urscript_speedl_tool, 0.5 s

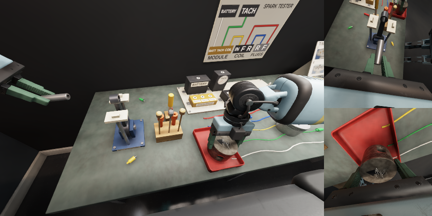R 234 399 185, 0 97 -25, 100 0 0, 89. L -338 207 240, 63 77 11, 17 1 -99, 19. Base. Head -9 46. Camera 469, 0 72 69, 100 0 0

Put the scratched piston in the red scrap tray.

speedl(in_tool([0.009, 0.000, 0.033, 0.00, 0.00, -0.02]), a=5) # right
rq_move(1) # right
speedl(in_tool([0.000, 0.000, 0.000, 0.00, 0.00, 0.00]), a=5) # left
rq_move(255) # left
set_base([0.000, 0.000, 0.000])
set_head([0.00, 0.00])
